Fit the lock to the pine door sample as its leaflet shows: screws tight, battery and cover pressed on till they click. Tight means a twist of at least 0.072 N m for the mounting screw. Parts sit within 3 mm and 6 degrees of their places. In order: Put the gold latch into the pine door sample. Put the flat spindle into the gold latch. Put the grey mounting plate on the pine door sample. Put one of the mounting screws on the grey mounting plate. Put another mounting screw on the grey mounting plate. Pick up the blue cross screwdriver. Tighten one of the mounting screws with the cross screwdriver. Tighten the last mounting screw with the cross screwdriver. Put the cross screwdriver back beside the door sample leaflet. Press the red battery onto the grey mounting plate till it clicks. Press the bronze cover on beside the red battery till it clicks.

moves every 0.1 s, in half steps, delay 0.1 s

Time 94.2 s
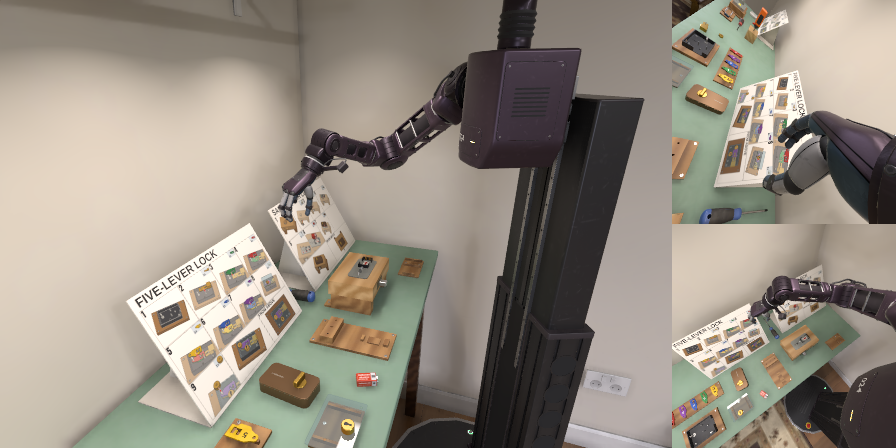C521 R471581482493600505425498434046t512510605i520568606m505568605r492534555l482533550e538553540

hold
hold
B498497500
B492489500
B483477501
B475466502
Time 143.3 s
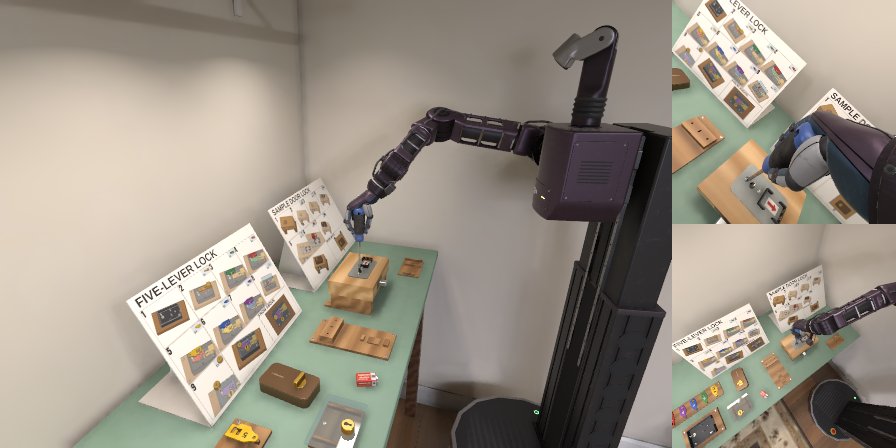C521 R511599498502599489400502496021t510520604i519553605m504553605r492536547l482535543e577534552

R500498496499416503500
R500496496498418501500
R500496496498418501500
R500498496498418501500
R501504497498438501500e490576478
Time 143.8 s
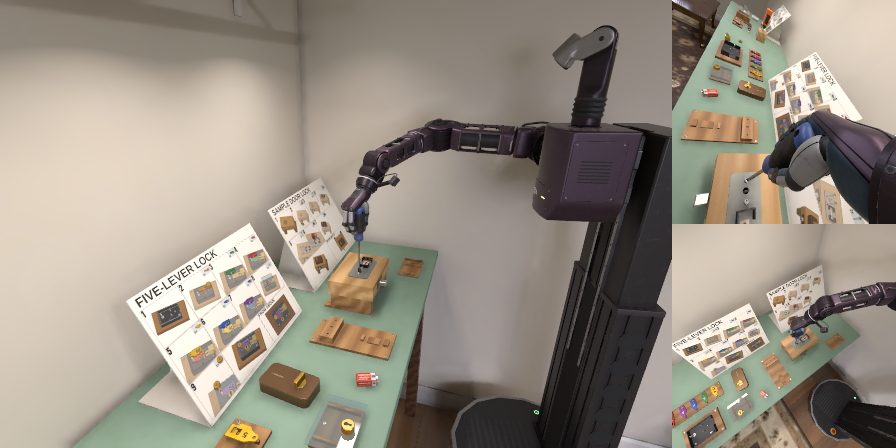C521 R511599498509599492428501430021t510520604i519553605m504553605r492536547l482535543e577546554

R503510497500478500500
R503514501503524501500
R504506498503560501500e512482528
R504506500500580500500
R502504499500592500500
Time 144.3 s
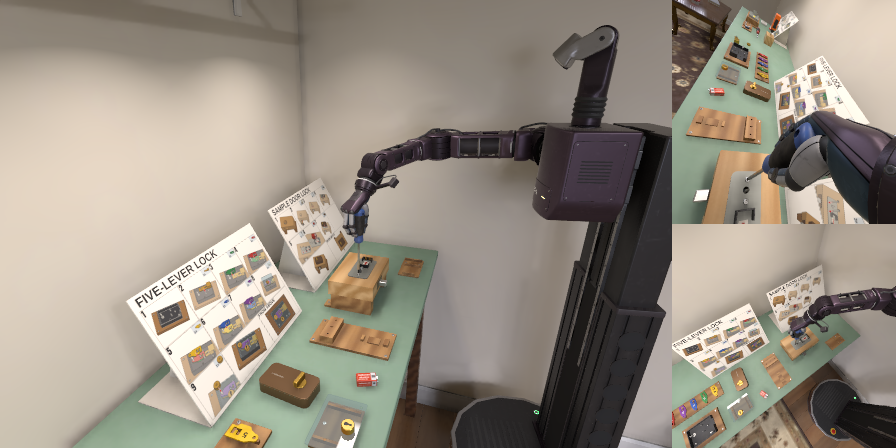C521 R511600498507599490414501449021t510520604i519553605m504553605r492536547l482535543e578549557

R502504499502594499500
R504504498502596499500
R506504498502608499500
R506506498502620499500
R507506495502624499500
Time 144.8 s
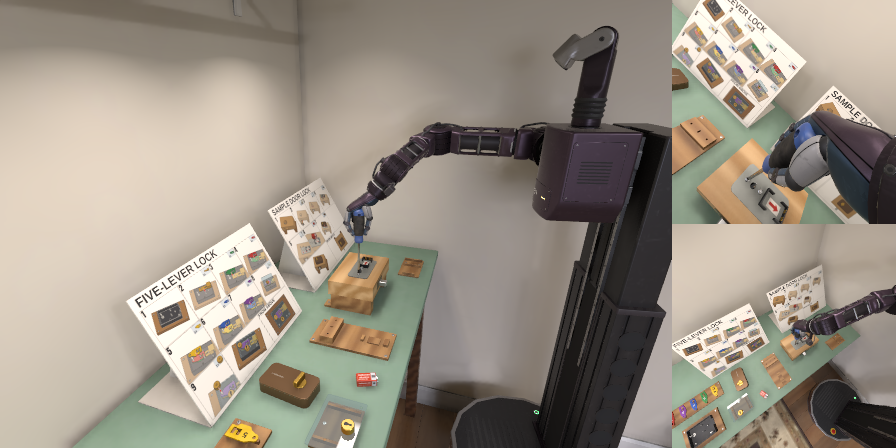C521 R511600498497599488408502538021t510520604i519553605m504553605r492536547l482535543e575546548

R505504496503616501500
R503496497t502516496m501491496e487426414
R502488499503506501500e501446478
R500488500499442498500e514468546
R499492503499398498500e520484583
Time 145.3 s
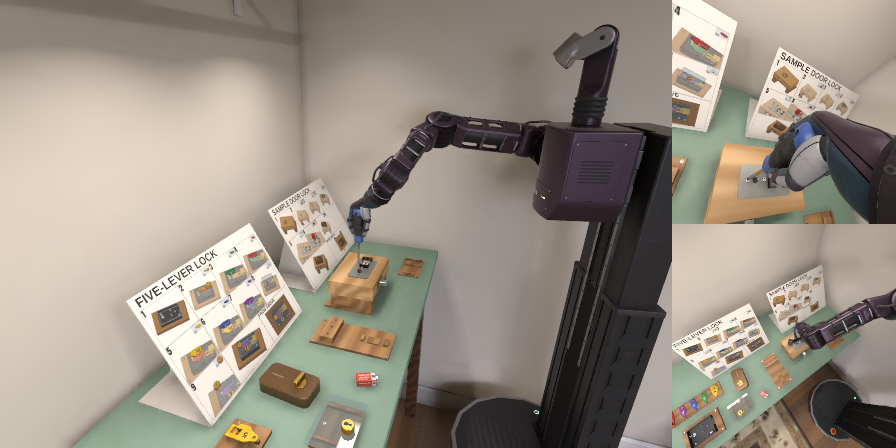C521 R511599498493599491426501567021t511520604i519553605m506553605r492536547l482535543e573534537

R501496502500378500500e525498594
R502496499498378501500
R501498497498390501500e522508560
R498498496499408503500
R498494496499418503500
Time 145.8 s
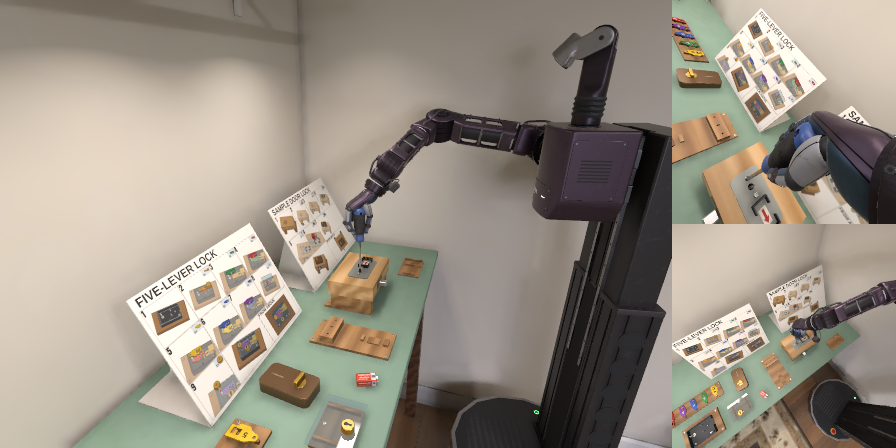C521 R511599498504599490403502475021t511520604i519553605m506553605r492536547l482535543e578535554

R500496496498420501500
R500498496498420501500
R500498496498420501500
R502498495498442501500e492568477
hold
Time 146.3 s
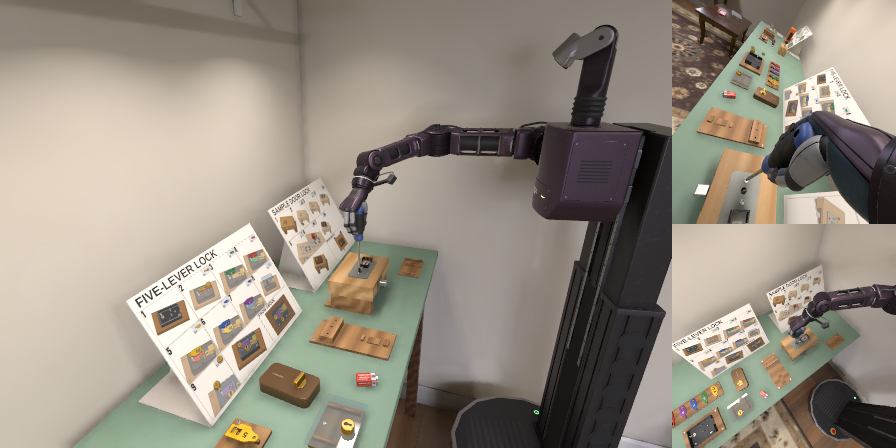C521 R511599497510599493439500421021t511520604i519553605m506553605r492536547l482535543e577550553

hold
hold
R502508499503510501500
R502514499503526501500
R502512499503552501500
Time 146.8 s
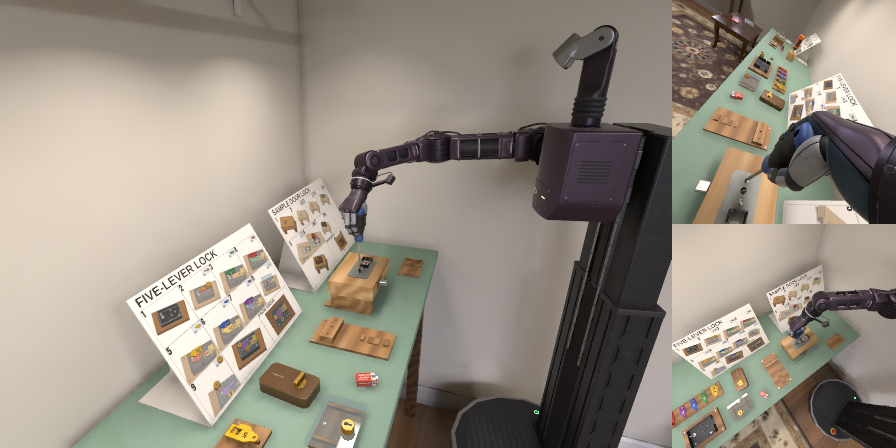C521 R511600498509599493434501425021t512520604i519553605m506553605r492536547l482535543e577551554

R503510501502576499500
R503510501502588499500
R503510501502592499500e497484499
R504510498502594499500e491498484
R504510498502604499500e483498461
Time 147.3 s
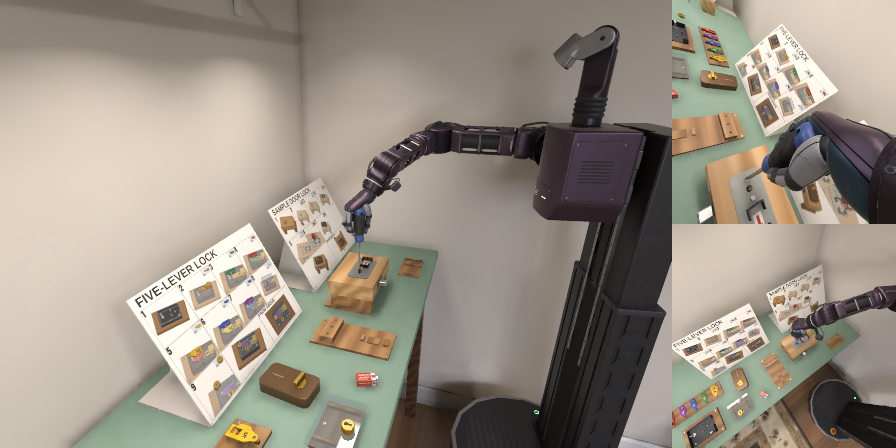C521 R511600498503599489401501490021t512520604i519553605m506553605r492536547l482535543e578545555

R504510498502616499500e473486431
R505510496501624497500e467460399
R505510496502624499500e472444375
R505504496502588499500e485446395
R503496497502530499500
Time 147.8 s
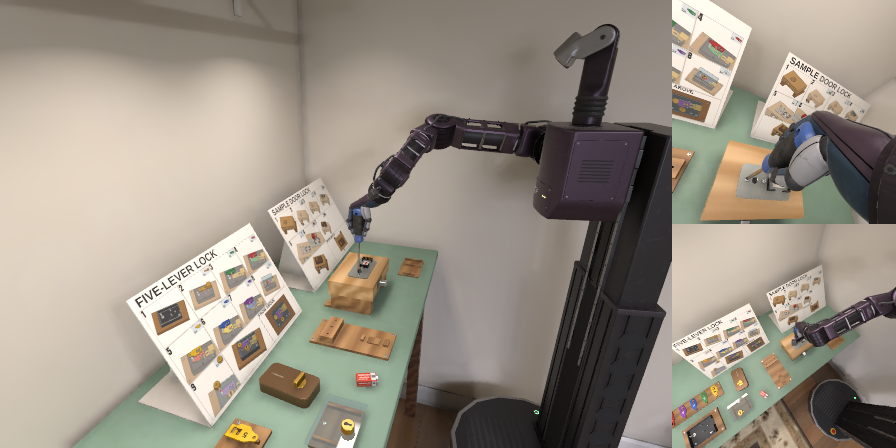C521 R511600498492599492436501577021t511520604i519553605m506553605r492536547l482535543e572534533

R500492500502464499500e507474521
R500494504500412500500e516480572
R502494504499384498500e523500599
R503496501499376498500
R499496498498384501500
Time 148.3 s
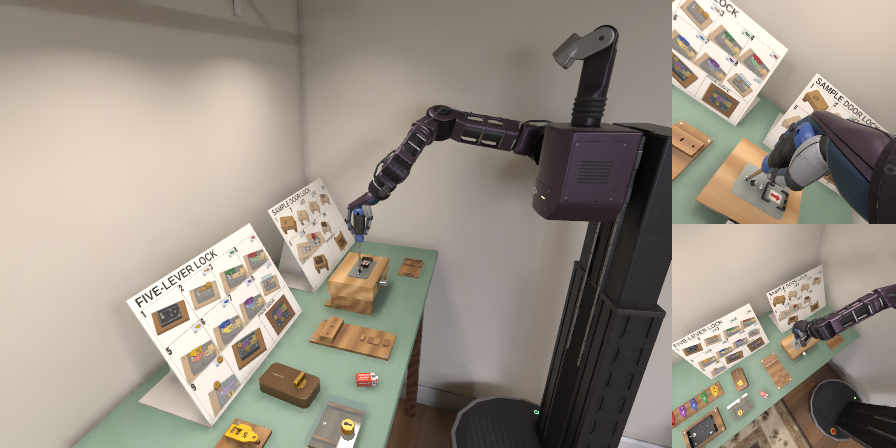C521 R511599498501599489401503516021t511520604i519553605m506553605r492536547l482535543e576533548

R498498496499402503500
R498498496499414503500
R500496496498420501500
R498496496498420501500
R500498496498418501500
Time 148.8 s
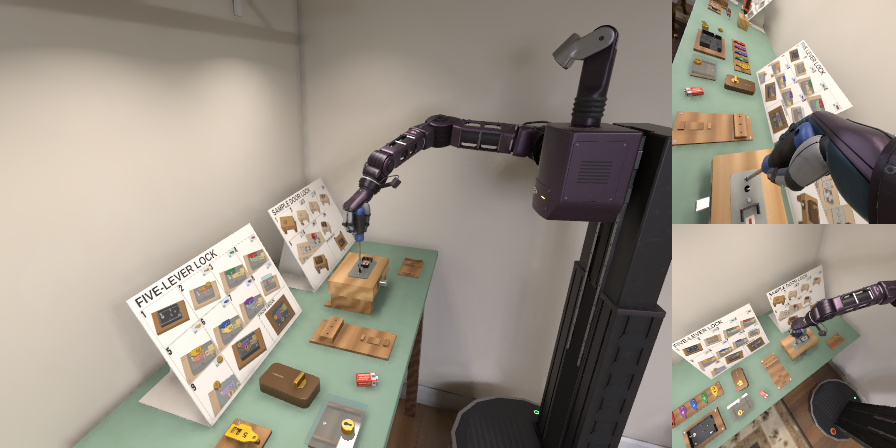C521 R511599498508599492419502441021t511520604i519553605m506553605r492536547l482535543e578542555

R502502495498438501500e494580481
R503510497499478503500
R503516501501524502500
R503510501503560501500
R503510501502582499500
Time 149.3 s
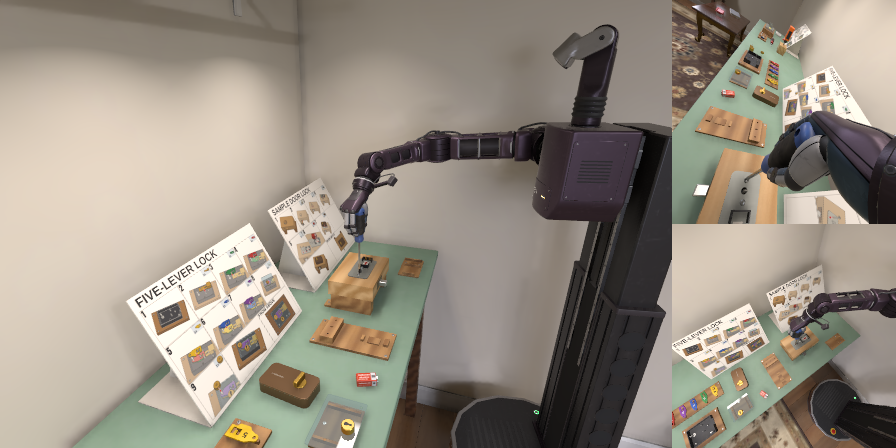C521 R511600498508599492423501437021t512520604i519553605m506553605r492536547l482535543e578550556

R503510501502592499500
R503510501502598499500
R504510498502606499500
R506510498502614499500
R505510496502622499500t499516496i499490497m499491497
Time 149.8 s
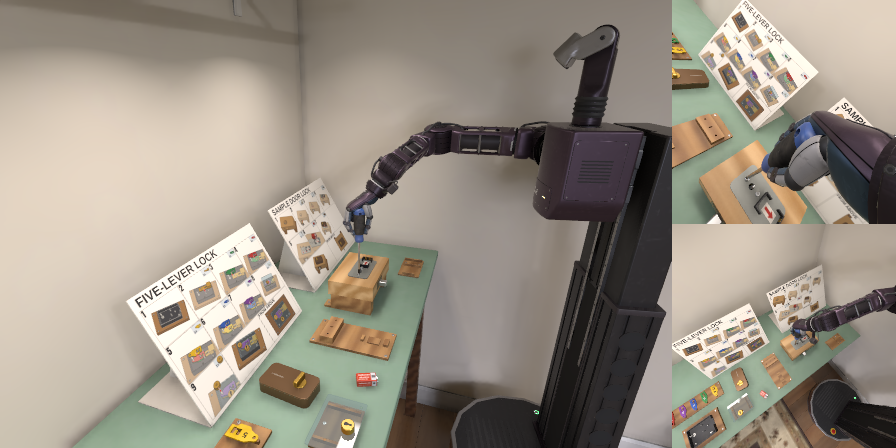C521 R511600498499599488402502522021t512520604i519553605m506553605r492536547l482535543e576545551

R505510496502624499500
R505506496504608498500e478422379
R503498497504552498500
R500492500502492499500
R500494504500432500500e514478557
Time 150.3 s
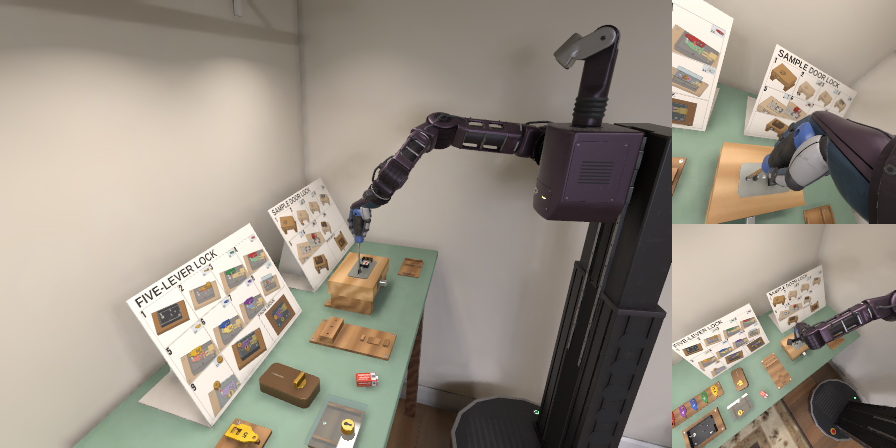C521 R511600497493599492433502575021t511520604i520553605m505553605r492536547l482535543e572535534

R498494505500394500500
R503496501500376500500
R501496497498378501500e524504577
R498498496498394501500
R498496496499412503500
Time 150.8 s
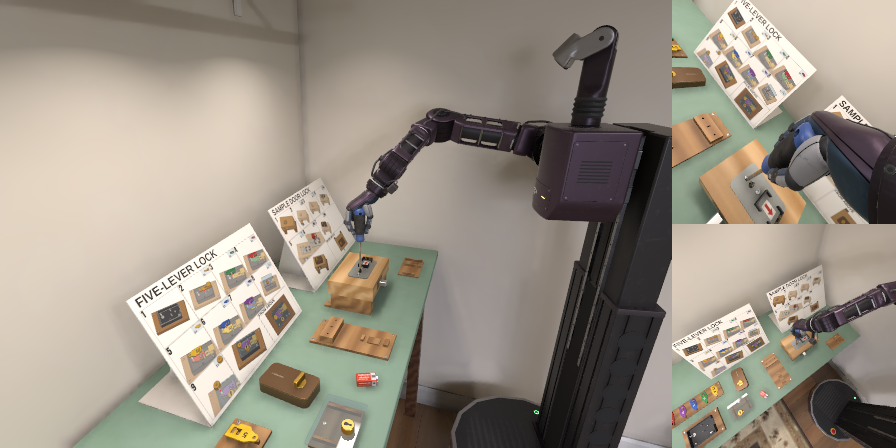C521 R511599498504599490401502487021t511520604i520553605m505553605r492536547l482535543e577534552

R500498496498418501500
R498496496498420501500
R498496496499420503500
R500500496499426503500
R503508497498462501500e497566488
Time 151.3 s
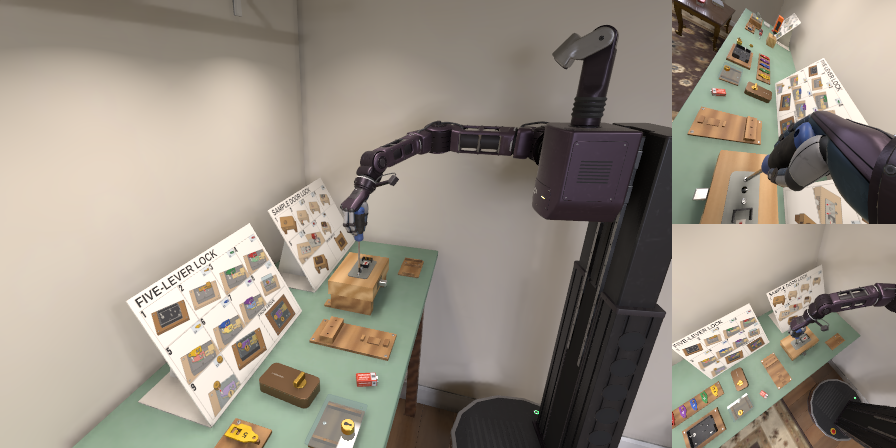C521 R511599498509599494434501425021t511520604i520553605m505553605r492536547l482535543e577547553

R504514498500506500500e508546508
R503512501503548501500t501517496i499491497
R503510501503574501500
R504510500502586499500
R504510500501592497500
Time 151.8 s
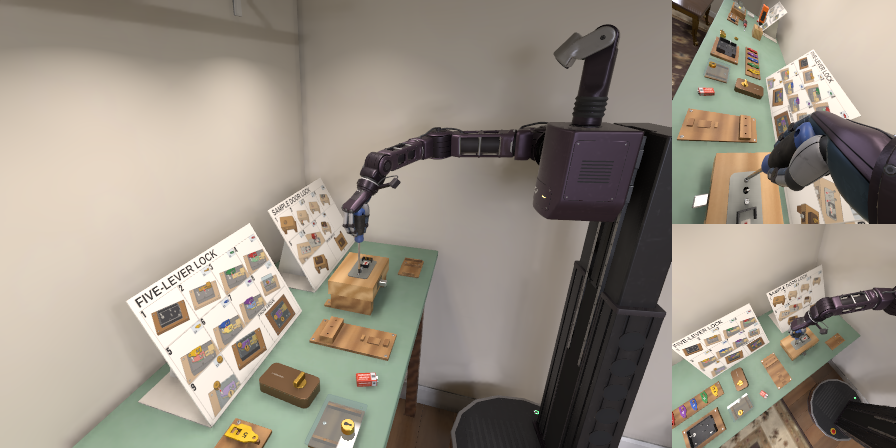C521 R511600498506599490410501457020t511520604i521553605m505553605r492536547l482535543e578548557

R504510498502598499500
R504510498502606499500
R506510498502616499500e473492438
R507512495502622499500
R505510496504622498500
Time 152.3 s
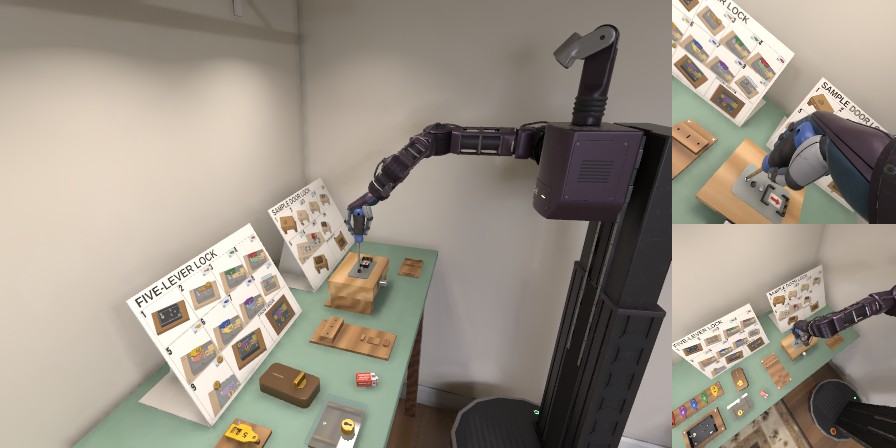C521 R511600498495599489414502551020t511520604i521553605m505553605r492536547l482535543e574545545

R505504496502588499500e483424396
R501496497503532501500
R500492500502464499500
R498494505499412498500e516482572
R500494504500384500500
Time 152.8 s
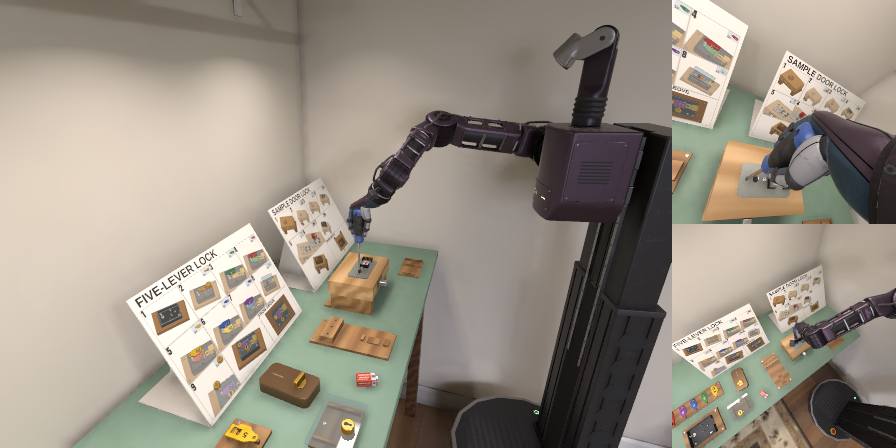C521 R511599498496599490418502557020t511520604i521553605m505553605r492536547l482535543e573534539

R503496501500376500500
R501498497498386501500e522508567
R498498496498402501500
R498496496499416503500
R498496496499418503500
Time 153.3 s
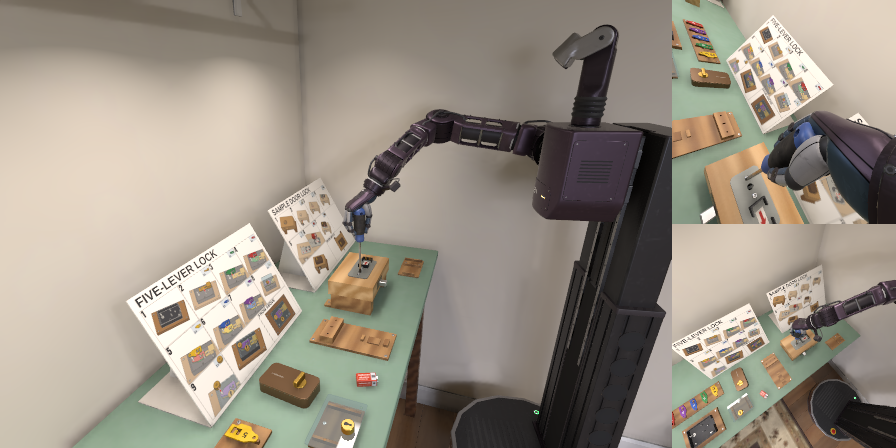C521 R511599498506599491406502467020t511520604i521553605m505553605r492536547l482535543e578537554

R499498498498418501500e499568509
R500498496498418501500t502516496m499491496e496584491
R503500497498432501500
R503500497499462503500e495534485
hold
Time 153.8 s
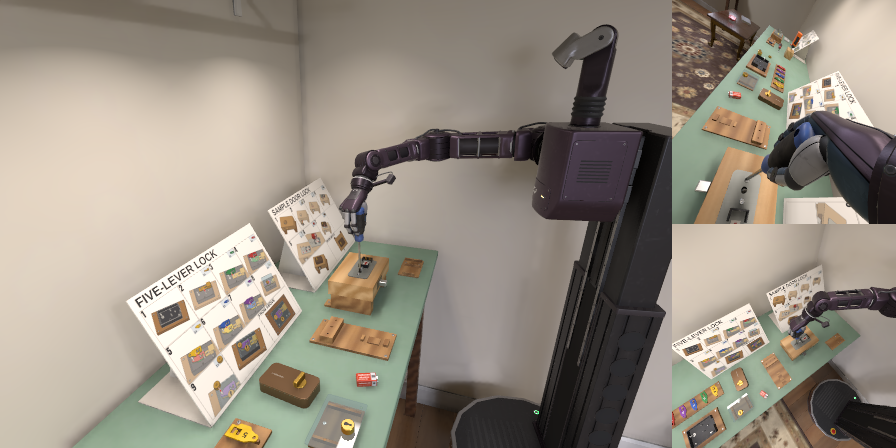C521 R511599498510599494440501420020t512520605i521553605m504552605r492536547l482535543e577551553

hold
hold
R501506497502512499500
R499512498502526499500
R499510498503552501500
